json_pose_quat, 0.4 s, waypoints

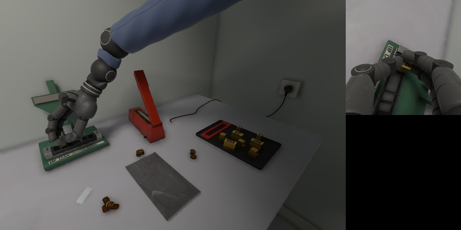R 881 200 80, -1 66 -75, 80 45 39, 3, tips 0 -12 176, 15 6 175, -15 22 180. Base. Camera 329 82 370, 79 -43 -44, -48 -87 0
{"arm": {"position": [0.881, 0.200, 0.080], "rotation": [0.163, -0.419, -0.837, -0.312], "gripper": 0.003, "thumb": [0.000, -0.012, 0.176], "index": [0.015, 0.006, 0.175], "middle": [-0.015, 0.022, 0.180]}, "base": [0.000, 0.000, 0.000]}

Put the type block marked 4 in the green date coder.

{"arm": {"position": [0.883, 0.199, 0.075], "rotation": [0.178, -0.425, -0.835, -0.302], "gripper": 0.000, "thumb": [0.000, -0.003, 0.172], "index": [0.015, 0.006, 0.174], "middle": [-0.015, 0.003, 0.173]}}
